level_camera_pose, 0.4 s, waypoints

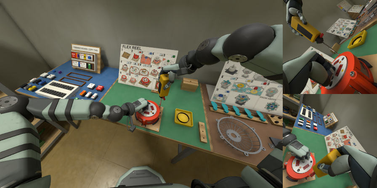R 103 278 324, -16 98 -10, -50 0 87, 33, tips 25 19 104, 15 67 105, 2 64 105, -12 60 101. L 33 447 312, 41 86 32, -67 52 -53, 0, tips 18 -37 68, 15 -39 104, 5 -36 62, -9 -34 56. Base. Camera 520, 0 72 69, 100 0 0
R526569331484598490450500587033t500500500i500500500m500500500r500500500 L508612328541586532433552447000t500500500i500500500m500500500r500500500 B500500500

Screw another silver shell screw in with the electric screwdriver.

R526568331485598487437501578017t497535483i502475493m502490496r501499500 L508614328539587531432550447000i500505498 B500500501
